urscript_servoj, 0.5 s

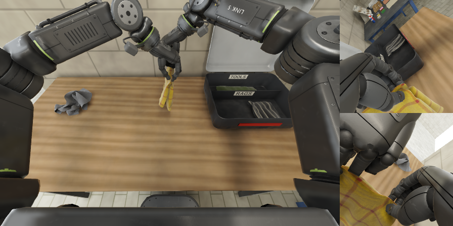R joints 108 17 -99 60 -45 69 128, 584 3 289, 1 2 -100, -1 100 2, 0, tips 15 35 103, 19 48 105, 5 47 104, -8 36 47, -18 35 43. L joints 99 31 -81 95 112 -68 -22, 486 2 287, 0 -1 -100, -7 100 -1, 0, tips 11 -36 103, 20 -49 104, 5 -49 104, -8 -36 47, -19 -35 43. Torso joints 706. Base. Head 0 52. Camera 130 1 549, 61 0 -79, 0 -100 0
servoj([1.8779, 0.2998, -1.7329, 1.0547, -0.7801, 1.2108, 2.2284]) # right
rq_move(255) # right
set_thumb([0.015, 0.035, 0.103]) # right
set_index([0.019, 0.048, 0.105]) # right
set_middle([0.005, 0.047, 0.104]) # right
set_ring([-0.008, 0.036, 0.047]) # right
set_little([-0.018, 0.035, 0.043]) # right
servoj([1.7251, 0.5484, -1.4064, 1.6581, 1.9588, -1.1820, -0.3793]) # left
rq_move(255) # left
set_thumb([0.011, -0.036, 0.103]) # left
set_index([0.020, -0.049, 0.104]) # left
set_middle([0.005, -0.049, 0.104]) # left
set_ring([-0.008, -0.036, 0.047]) # left
set_little([-0.019, -0.035, 0.043]) # left
set_torso([0.706])
set_base([0.000, 0.000, 0.0000])
set_head([0.0004, 0.9068])

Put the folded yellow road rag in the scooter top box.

servoj([1.8771, 0.2962, -1.7330, 1.0503, -0.7800, 1.2118, 2.2279]) # right
set_thumb([0.015, 0.049, 0.096]) # right
set_index([0.018, 0.039, 0.102]) # right
set_middle([0.005, 0.041, 0.101]) # right
set_ring([-0.009, 0.035, 0.047]) # right
set_little([-0.018, 0.034, 0.044]) # right
servoj([1.7242, 0.5502, -1.4060, 1.6574, 1.9598, -1.1827, -0.3816]) # left
set_thumb([0.015, -0.051, 0.096]) # left
set_index([0.018, -0.042, 0.102]) # left
set_middle([0.005, -0.040, 0.100]) # left
set_ring([-0.009, -0.036, 0.048]) # left
set_little([-0.018, -0.035, 0.043]) # left
set_base([-0.001, -0.147, 0.0006])
